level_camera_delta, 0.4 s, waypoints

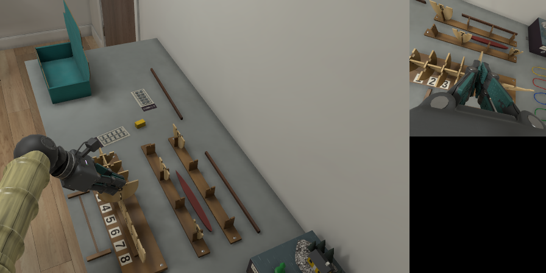R -173 789 625, 60 75 29, 44 0 -90, 3. Camera 948, 5 69 72, 100 -8 0

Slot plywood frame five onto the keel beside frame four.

R500535500500500500497
